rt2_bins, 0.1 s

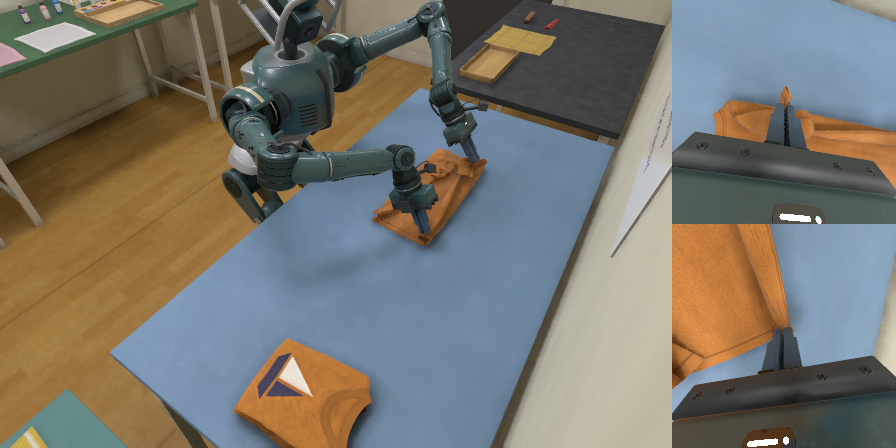R 566 -151 847, 47 -1 -88, 88 -1 47, 3. L 572 149 895, 62 -1 -79, -1 -100 0, 3. Base. Camera 823 -934 1643, -40 59 -70, 83 56 0

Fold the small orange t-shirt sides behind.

0 126 128 127 128 123 129 255 123 128 123 128 125 128 253 128 128 128
